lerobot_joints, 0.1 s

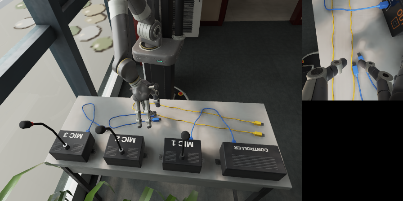R joints 19 22 26 124 19 42 -25, 490 163 67, 0 46 -89, 100 -8 -4, 28, tips 0 -27 176, 30 124 157, 0 25 178, -30 125 157. Torso joints 655. Base. Camera 1075 400 831, -61 -27 -74, -32 95 -8
{"j1.pos": 18.8, "j2.pos": 22.2, "j3.pos": 26.5, "j4.pos": 124.5, "j5.pos": 19.5, "j6.pos": 42.3, "j7.pos": -24.9, "grip.pos": 19, "thumb_x.pos": 0.0, "thumb_y.pos": -27.1, "thumb_z.pos": 175.7, "index_x.pos": 30.3, "index_y.pos": 124.3, "index_z.pos": 157.3, "middle_x.pos": 0.0, "middle_y.pos": 24.6, "middle_z.pos": 177.8, "ring_x.pos": -30.3, "ring_y.pos": 124.5, "ring_z.pos": 157.0, "t1.pos": 654.7, "forward.pos": 0.0, "left.pos": 0.0, "turn_left.pos": 0.0}

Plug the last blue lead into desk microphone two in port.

{"j1.pos": 16.8, "j2.pos": 19.3, "j3.pos": 27.8, "j4.pos": 128.5, "j5.pos": 21.3, "j6.pos": 42.2, "j7.pos": -22.2, "grip.pos": 19, "thumb_x.pos": 0.0, "thumb_y.pos": -26.5, "thumb_z.pos": 175.2, "index_x.pos": 30.3, "index_y.pos": 123.8, "index_z.pos": 157.5, "middle_x.pos": 0.0, "middle_y.pos": 24.6, "middle_z.pos": 177.7, "ring_x.pos": -30.3, "ring_y.pos": 124.1, "ring_z.pos": 157.0, "t1.pos": 654.6, "forward.pos": 0.0, "left.pos": 0.0, "turn_left.pos": 0.0}
